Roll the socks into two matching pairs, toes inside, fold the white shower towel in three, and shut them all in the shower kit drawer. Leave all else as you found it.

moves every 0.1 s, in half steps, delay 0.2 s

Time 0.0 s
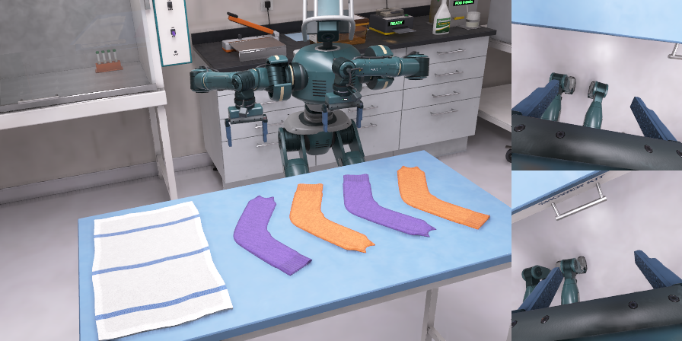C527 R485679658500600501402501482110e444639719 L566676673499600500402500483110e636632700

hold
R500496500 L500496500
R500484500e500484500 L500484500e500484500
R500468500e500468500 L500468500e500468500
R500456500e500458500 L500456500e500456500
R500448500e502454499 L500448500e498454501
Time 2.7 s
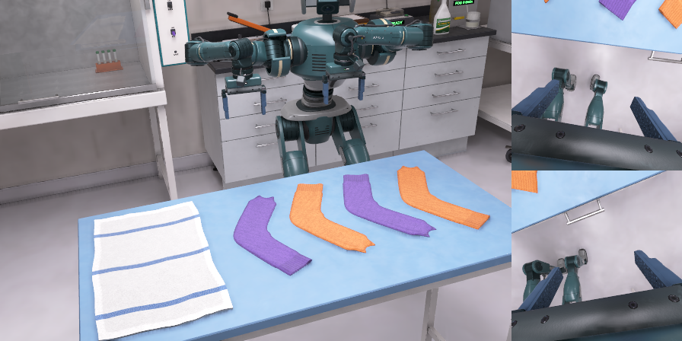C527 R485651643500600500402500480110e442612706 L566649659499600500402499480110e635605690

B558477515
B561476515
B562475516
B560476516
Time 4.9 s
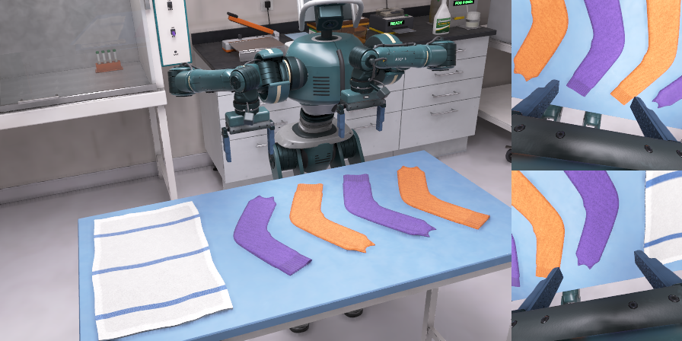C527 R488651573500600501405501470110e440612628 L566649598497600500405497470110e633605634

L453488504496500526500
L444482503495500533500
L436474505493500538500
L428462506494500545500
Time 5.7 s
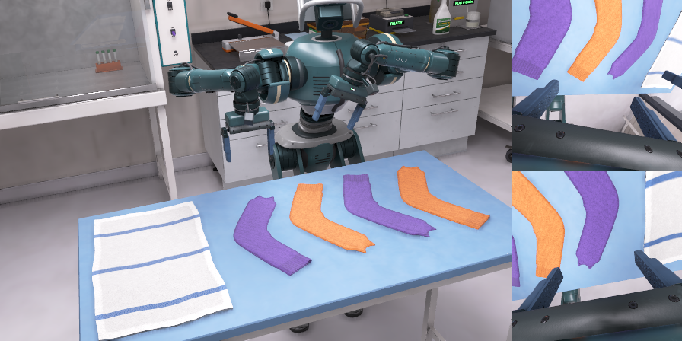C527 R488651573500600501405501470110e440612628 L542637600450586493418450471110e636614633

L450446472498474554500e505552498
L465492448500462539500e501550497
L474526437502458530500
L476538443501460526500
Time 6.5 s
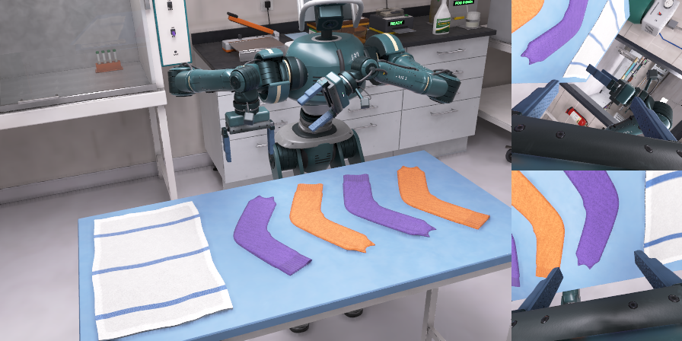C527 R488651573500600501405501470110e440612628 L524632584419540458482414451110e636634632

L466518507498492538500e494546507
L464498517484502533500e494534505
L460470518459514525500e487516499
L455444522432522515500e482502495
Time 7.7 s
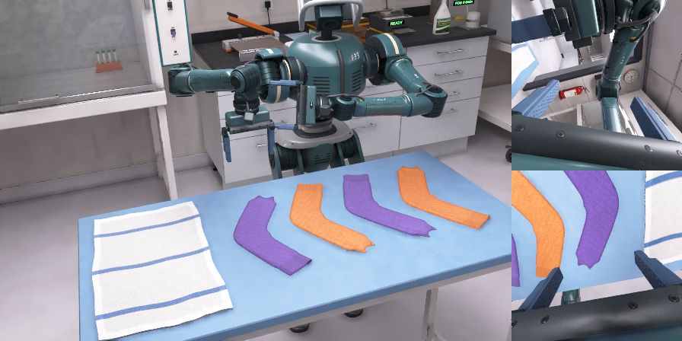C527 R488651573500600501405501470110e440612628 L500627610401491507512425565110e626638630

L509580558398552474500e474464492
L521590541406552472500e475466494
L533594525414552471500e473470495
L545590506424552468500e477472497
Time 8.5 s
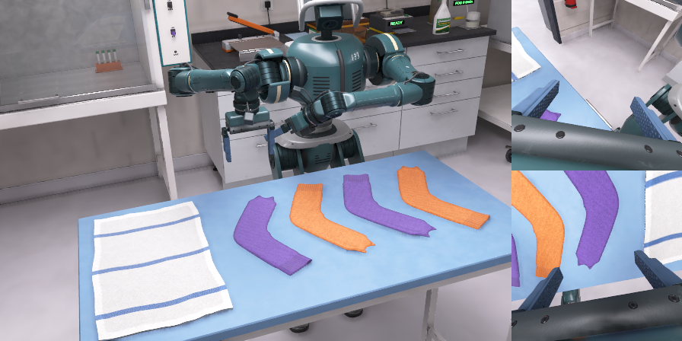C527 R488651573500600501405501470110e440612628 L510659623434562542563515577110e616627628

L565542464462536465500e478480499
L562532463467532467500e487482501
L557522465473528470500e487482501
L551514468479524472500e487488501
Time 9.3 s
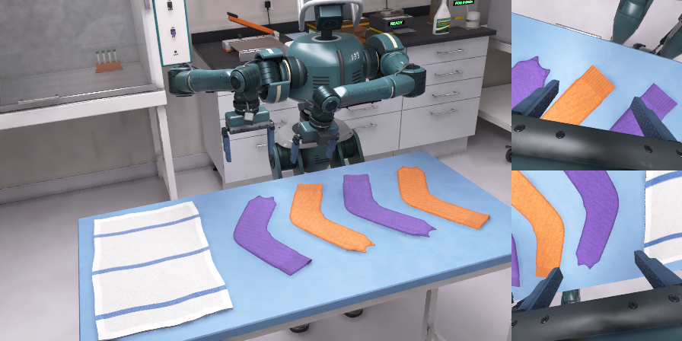C527 R488651573500600501405501470110e440612628 L536673608489597523595504531110e610621628

L510500493
L504500498499500498500
hold
hold
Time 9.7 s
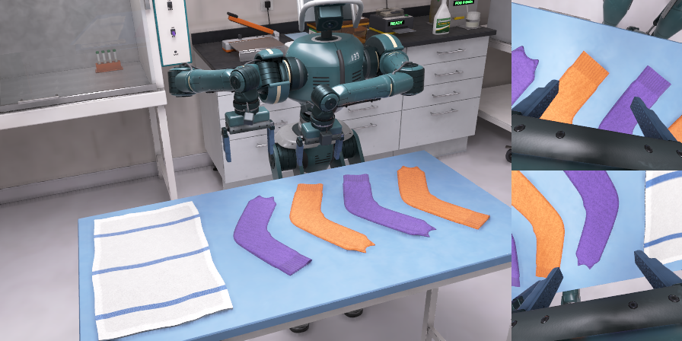C527 R488651573500600501405501470110e440612628 L538673607494598520596500527110e610620628

hold
R526512488497500499493 L500506500500500500490
R554526473496500500483 L500512500500500500480
R579538460495500498500 L500516500
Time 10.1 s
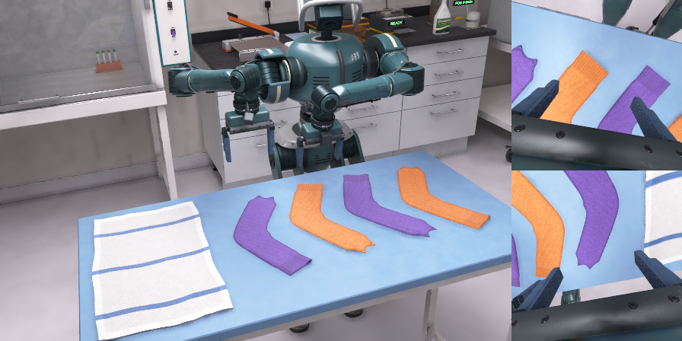C527 R489652573501600500405501470110e441612627 L538674607494598520596500527110e609620628

R591542454493502499485 L500516500500500500481
R595544453492502497500 L500514500
R599546451490500498489e565488444 L500514500498500501489
R599546451490500498500 L500516500
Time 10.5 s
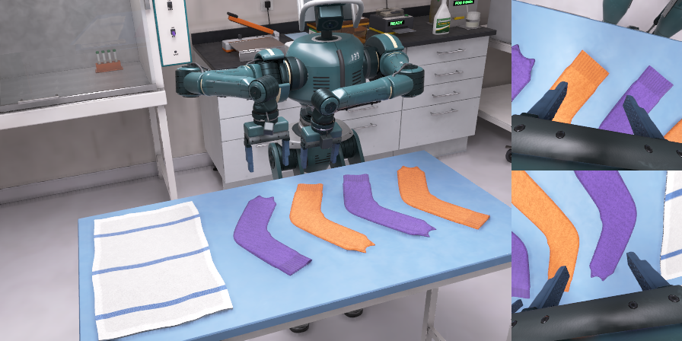C527 R506660565501600496404500471083e451609616 L538677607495598520596500527080e609622628

R599544451490502498489 L500516500500500500491
R597546452492502497500 L500516500
R599546451491502495488 L500514500500500500491
R598544449489500496500 L500512500
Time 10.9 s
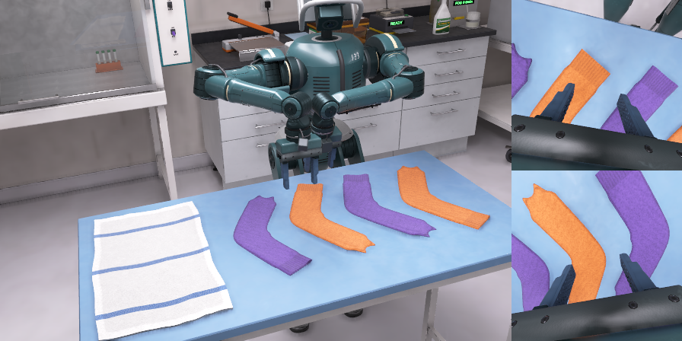C527 R529671554503599490404500472063e468609604 L538680607494598520596500527063e609623628

R597544452490500498488 L500512500500500500491
R597544452492502497500 L500514500
R595544453492502497493 L500514500500500500491
R579536460492500497500 L500514500
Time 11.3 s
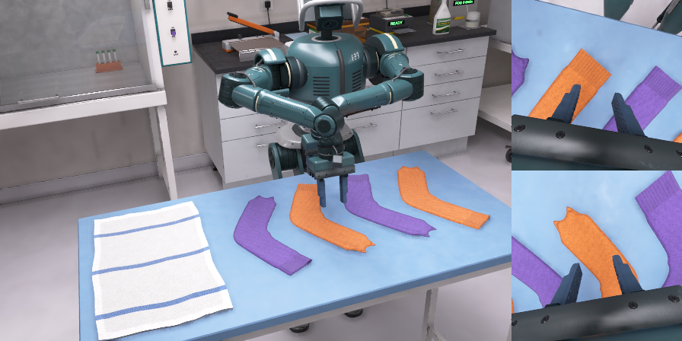C527 R547679545504599485404500472042e488614596 L538683607494598520596500527045e609625628

R558526469493500499500 L500512500
R531514481 L500508500
R512504492
hold
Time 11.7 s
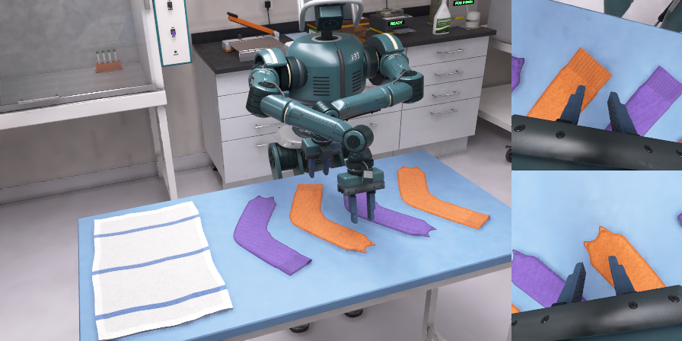C527 R562686538505598481404500473037e502619594 L538686607494598520596500527036e609626628

hold
R500500500
hold
R498512501 L499510503
R496534502 L501532508
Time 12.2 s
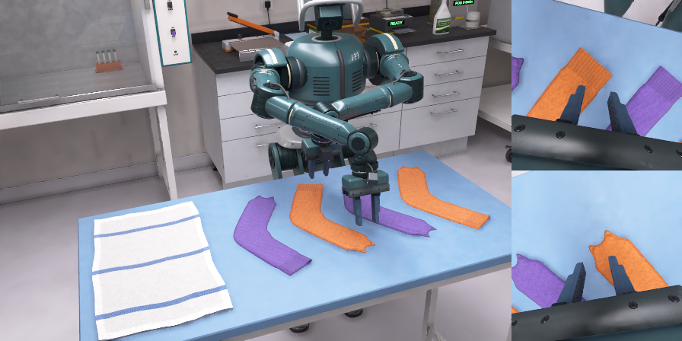C527 R563687537505598480404500473037e502619594 L538686607494598520596500527036e609626628

R494550501 L503548512
R496552500e503516501 L504552509
R497546499e504518500 L502546505
R500538500e504518500 L501538502
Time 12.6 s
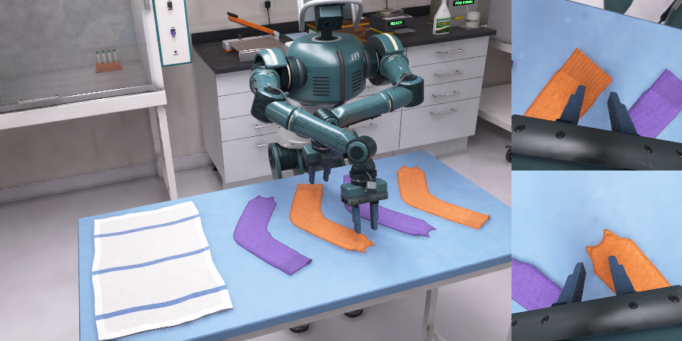C527 R562695537505598480404500473037e503623594 L538694609494598520596500527036e610631628

R497526499500500500488 L496526500500500500488
R493514499 L491514500
R488508497500500500478 L488504497500500500490
R486508498 L487504495500500500490
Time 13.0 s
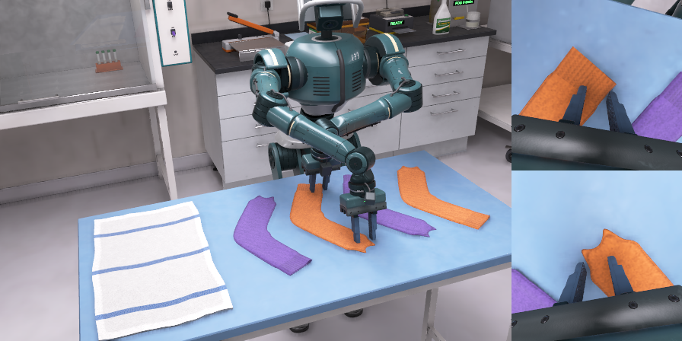C527 R561700537505598479404499473021e503625594 L537699609494598520596500527022e609633628

R486508498502498499492 L487504495500500500490
R485508496502500499494 L488504497502500499493
R488508497 L489504496502500499494
hold
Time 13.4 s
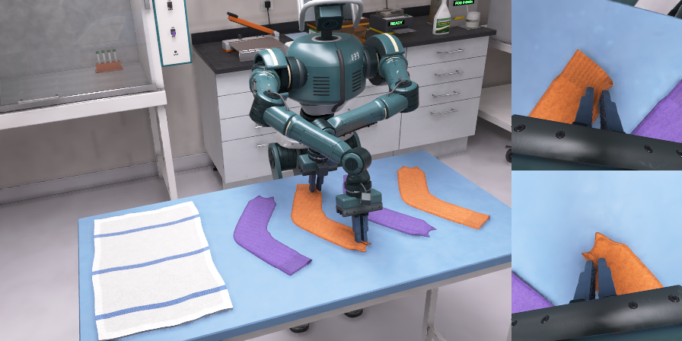C527 R558700536506598480404500473003e501625594 L535699608494598520596501527005e606634629

R496496500 L499492498
R498478501 L500474500
R500470500 L500468500
R500478500500500500495 L500480500
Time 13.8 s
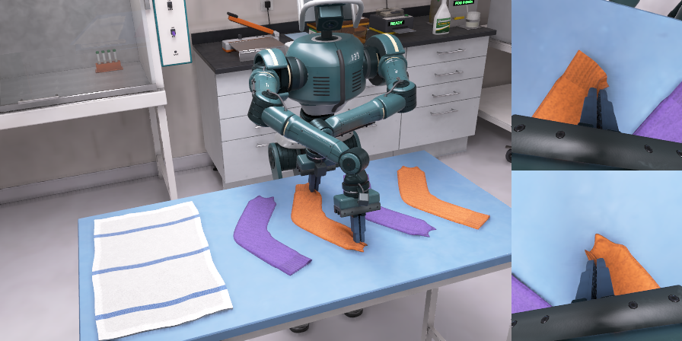C527 R557697536506598480404500473003e500624594 L534696608494598520596500527003e605633629

hold
hold
hold
hold
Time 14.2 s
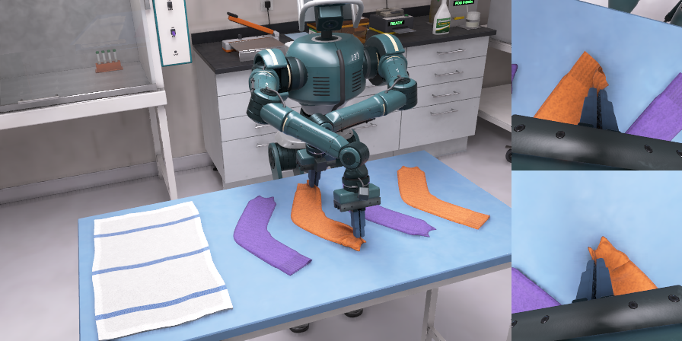C527 R557696536505598480404500473002e499623594 L534695608494598520596500527003e605631628

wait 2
R496466500 L495464498
R489428500 L491428495
R485400500 L487402495
R481394497500502500500 L490394498500502500500
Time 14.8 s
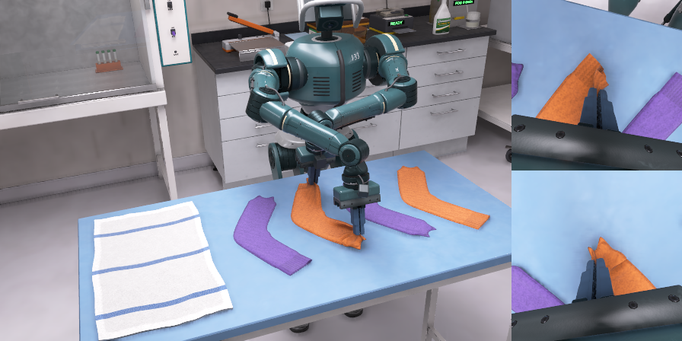C527 R557688536506598480404500473002e497619595 L533687607494598520596500527003e605627628

R478392495500514500500 L511392504500514500500
R469400494500528500500 L542400510500528500500
R462428499500546500500 L581428514500546500500
R459458506500562500500e487466510 L611458513500560500500
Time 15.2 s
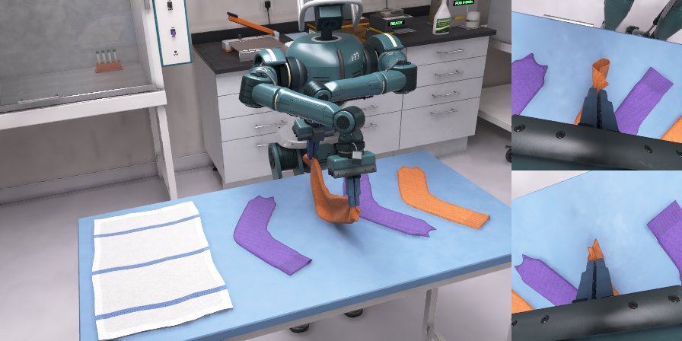C527 R550664535503598479401500486002e494609596 L538663608497598520599500513003e606616629

R456482515500568500500 L629482508500568500500
R459492525500570500500 L633492499502570499500e599482515
R460498538500570500500 L630498487501570497500e590466523
R467498548500570500500 L626500478501570497500e580468527
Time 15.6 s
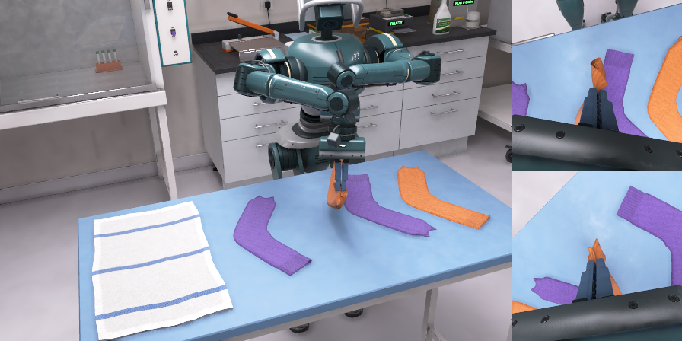C527 R542660539492598480406500535002e489603599 L565659609507598519594501465003e627612631

R472500559502570499500 L621500467502570499500e570476528
R478500567501570497500 L613498460500570500500e559476528
R486500575499568498500 L605498450500570500500e551488525
R493498582500570500500 L597498443499570498500
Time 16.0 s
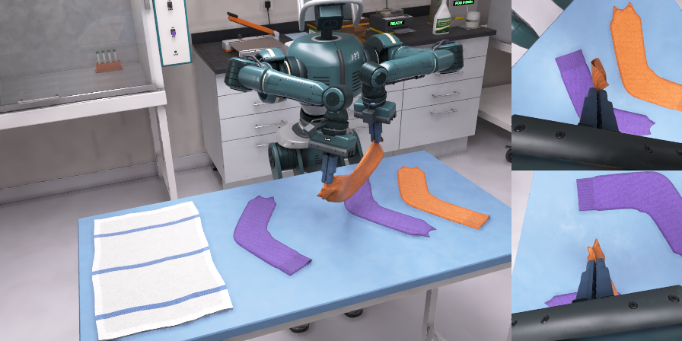C527 R536660552484598486435500576002e483600601 L590659602515598513565500424003e642606637

R505498588502570499500 L587500436499570498500
R513500593502570499500 L579502431500570500500
R527500598500570500500e505480506 L567502430500570500500
R536502600500570500500e516474506 L557500428499570498500
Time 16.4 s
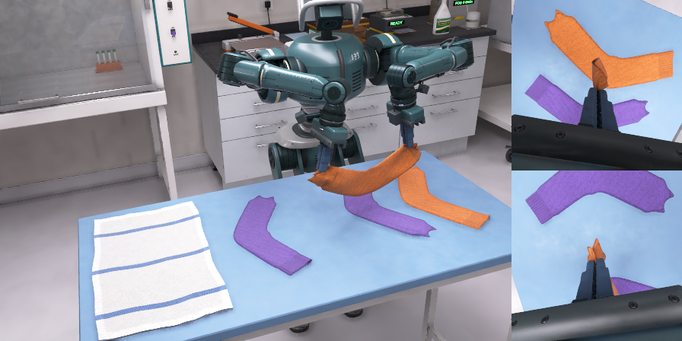C527 R537660571479598496480500598002e480597603 L608659588520598505520501402003e649607640

R547502599501570497500 L546500427499570498500
R557502597501570497500 L534502425499570498500
R569502594502570499500 L522502428499570498500
R580502593502570499500 L513502432500570500500
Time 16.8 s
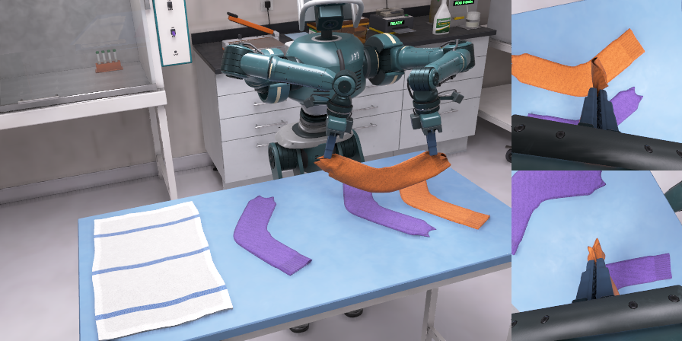C527 R545660590480598505524500597002e485592604 L616659575520598495476500403003e648609639

R591502588499570498500e569476502 L501502438500570500500
R597502583499570498500e579474506 L491502442497570499500
R606502575501570497500e587480507 L484502450497570499500
R614502567501570497500e593484511 L478500457500570500500
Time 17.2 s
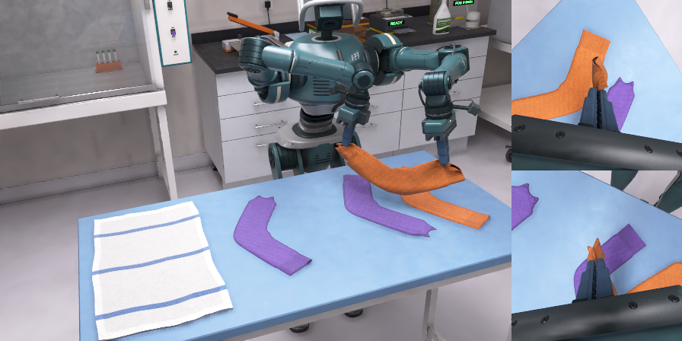C527 R563660609484598514568501573002e499587604 L617659561515598486432500427003e643611636

R618502556501568497500e596488518 L472502467500568500500
R613502545501562497500 L470502476500562500500
R573502526499540498500 L479500488499540498500
R527500507499516498500
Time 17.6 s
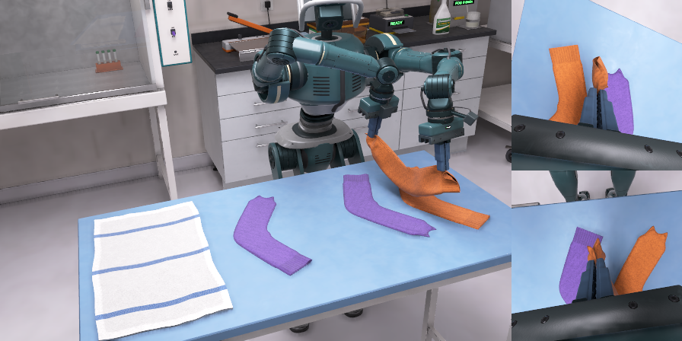C527 R589661622493598520596500529002e519585608 L611660553506598481404500471003e638613633

hold
hold
hold
hold
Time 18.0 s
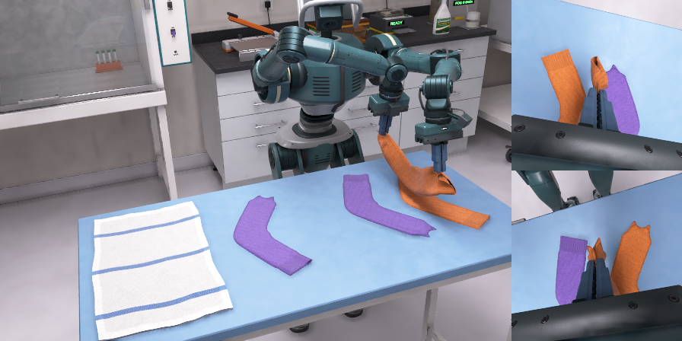C527 R590661623495598520596500526002e522585609 L611660553506598480404501474003e637613633

hold
hold
hold
hold
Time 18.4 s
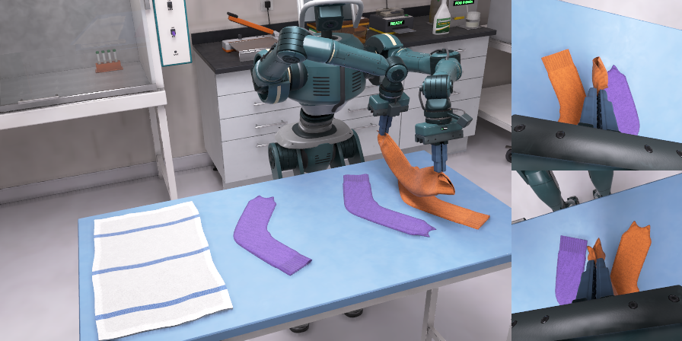C527 R590661623495598520596500526002e522585609 L611660553506598480404501474003e637613633

R503530501500502500500 L504530494500502500500
R510560502 L509560491
R525572506 L523574496
R540564510 L538566507
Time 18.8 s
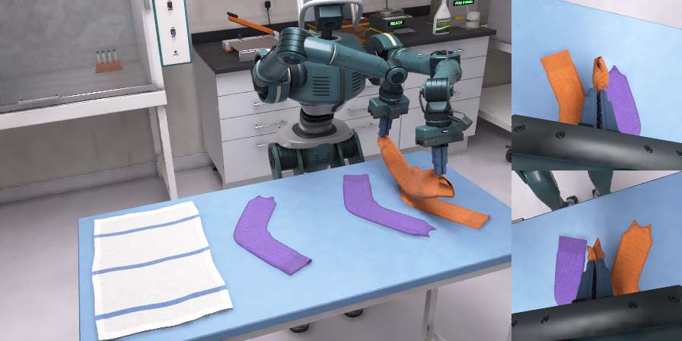C527 R591667623495598520597500526002e524587608 L612666552506598480403501474003e637616633

R551558516 L550558514
R556552516 L557552518
R557550518 L557550518
R557548518 L557548518
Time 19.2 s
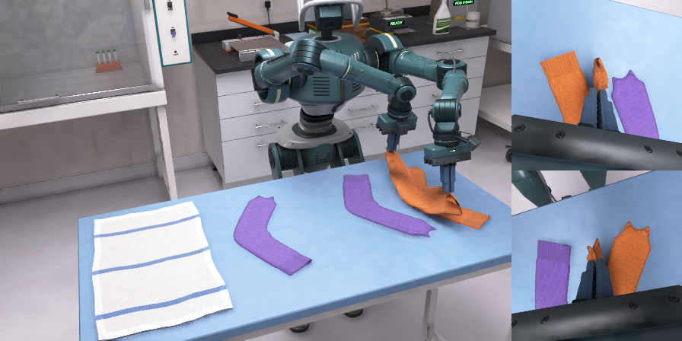C527 R601680626494598520597500526002e536596608 L621679555506598480403501474003e646622636

R554546517 L555546519
R549542517 L549542517
R542536514e535548508 L542536516
R536530512e525556502 L536530512
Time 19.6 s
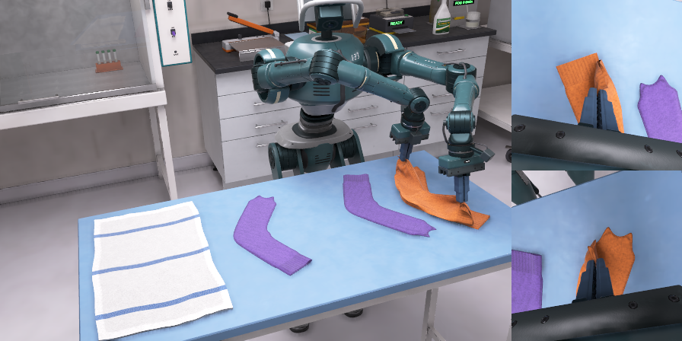C527 R613691630494598520597500526002e547604612 L634689559506598480403501474003e654627641

R534528511e521556503 L534528511
R531526510500502500512e524548509 L531526510500500500511
R523516507e518528510 L523516507
R515504504500500500516e510510508 L515504504500500500518
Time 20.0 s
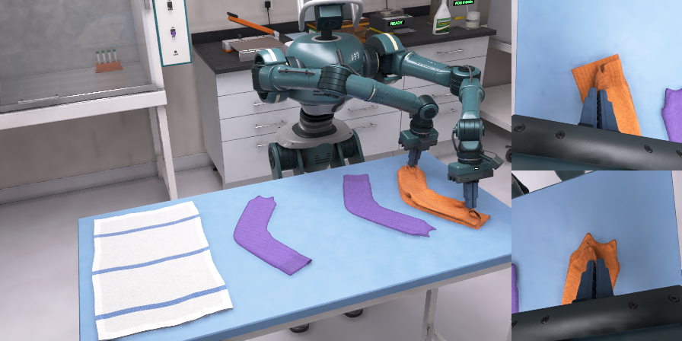C527 R620696632494598520597500525006e553616613 L640695561506598480403500474004e659630644

R515496504e511504510 L516496506
R521488508499500498505 L521486508500500500505
R524466509 L523468507
R518446505500500500509e506482508 L518448505500500500510
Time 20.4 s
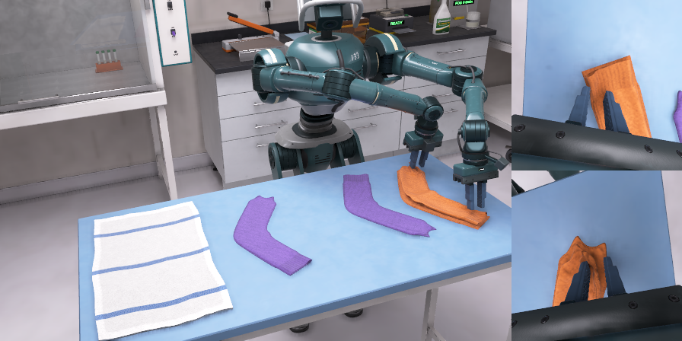C527 R624695634495598520597500525027e556617616 L645693563506598480403500474027e661630646

R507442501e498482501 L508440503
R497448499 L496446500
R495468498 L495468498
R497488499
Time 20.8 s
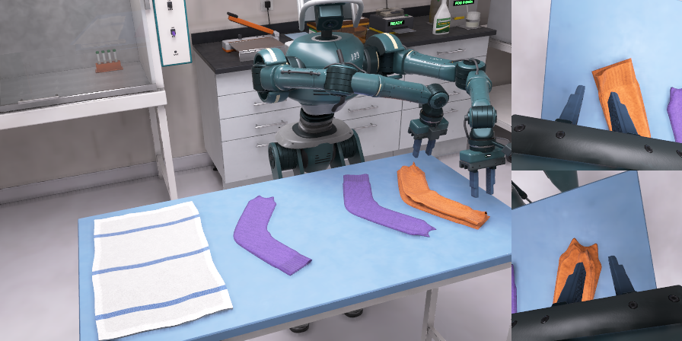C527 R625683634495598520597500525036e556613616 L646682563506598480403500474037e663624647

L500500500
hold
hold
B499497500
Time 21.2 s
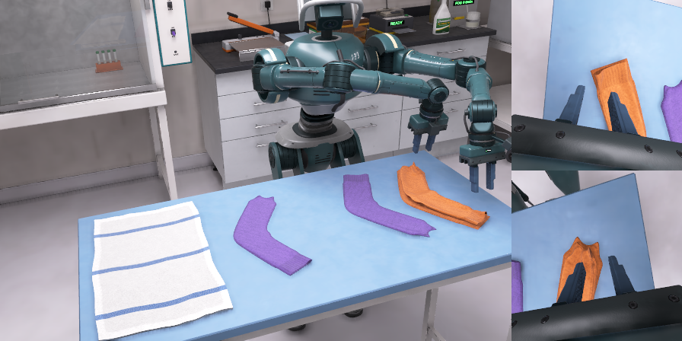C527 R625683634495598520597500525036e555612616 L646681563506598480403500474037e663623647

B499492500
B499485500
B499479500
B499474500
B499471500
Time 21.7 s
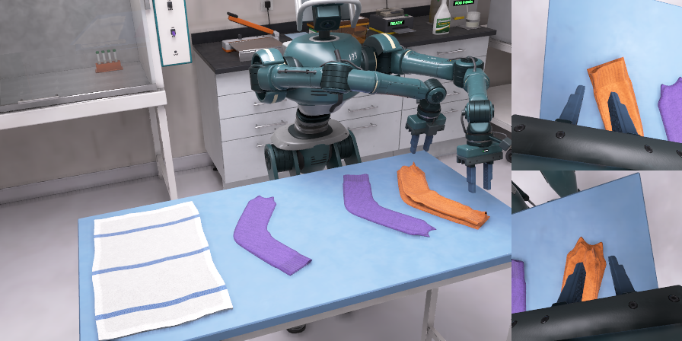C527 R621683633495598520597500525036e550612615 L642681562506598480403500474037e657623646

B499468500
B498465500
B498463500
B498464500
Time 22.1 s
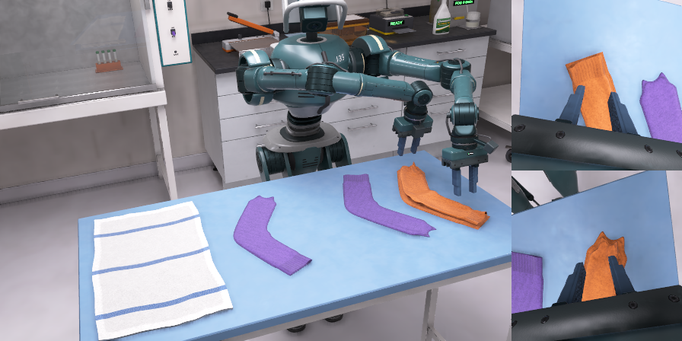C527 R607683629495598520597500525036e537612612 L627682558506598480403500474037e644623642

B498465500
B498468499
B499471499
B499474500
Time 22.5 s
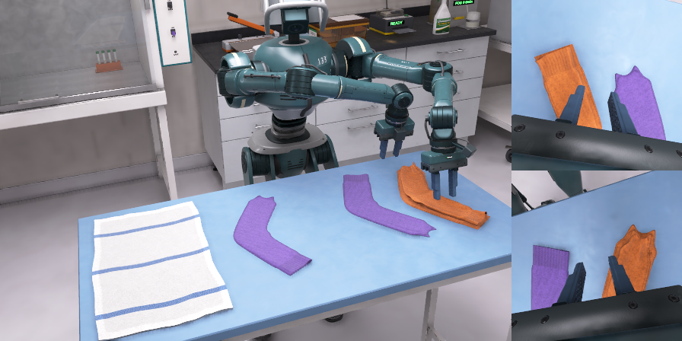C527 R592683626495598520597500525036e522612608 L612681555506598480403501474037e629623638

B499479500
B499485500
B500491500
hold
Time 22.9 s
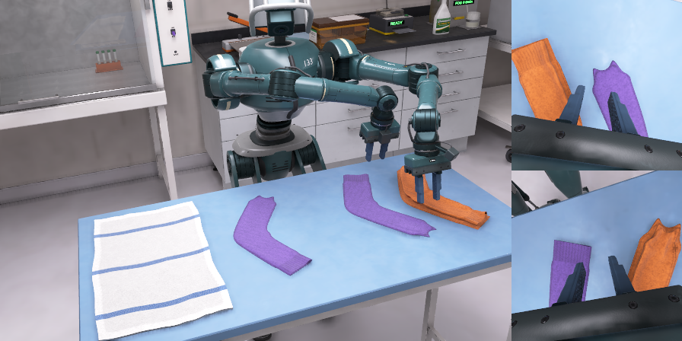C527 R583683623495598520597500525036e513612606 L604681552506598480403501474037e620623636

hold
hold
L500500500
hold
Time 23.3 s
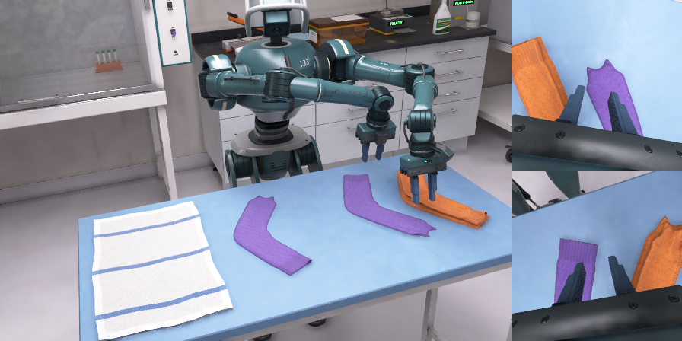C527 R582683623495598520597500525036e512612605 L603681552506598480403500474037e620623636

hold
hold
R491526495500494500500 L505528498500494500500
R482552489500490500500 L509556496500490500500
R479568488500488500500 L511572495500488500500
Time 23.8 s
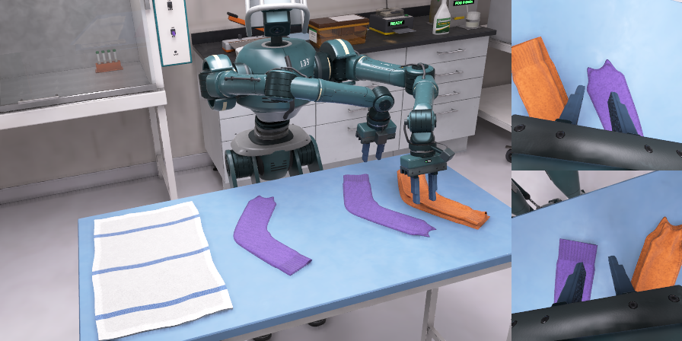C527 R582684623495598520596500527036e512613605 L603683552506598480404500473037e619624636

R482566490500490500500 L508566494500490500500
R489556494 L505556498
R495542498500498500488 L502542499500498500487
R495524498 L495522498
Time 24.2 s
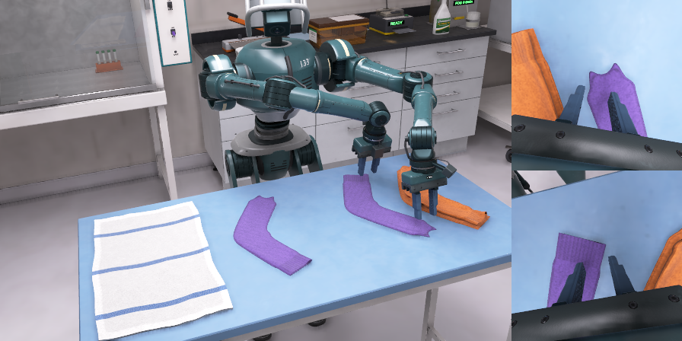C527 R578697621493598520594500533036e511620603 L605696551507598481406500467037e617631634

R490508498500500500480 L489508496498500501481
R487508495500500500500 L489506496
R489508494500500500492 L489504496500500500492
R487508495500500500494 L487504495502500499494
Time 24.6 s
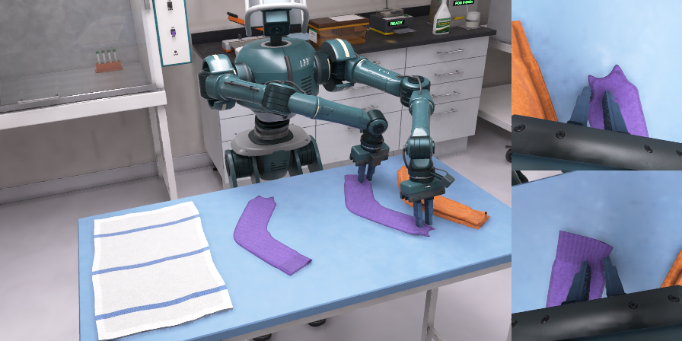C527 R576700620493598519594500533012e510621602 L603700550507598480406500466013e616632634

R487508495 L489504494
L492504497501500502495
R495504498 L496500500
R497488499 L500484500
